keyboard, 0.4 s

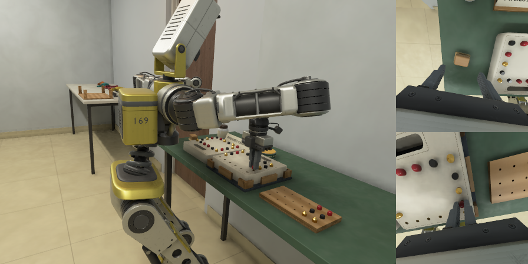R 225 362 891, -1 100 0, 52 0 -85, 11. L -4 320 1404, 0 100 0, 35 0 -94, 76. Base. Camera 429, 1 27 96, 100 -5 0

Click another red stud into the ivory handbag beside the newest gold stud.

R> f6 w1 x11
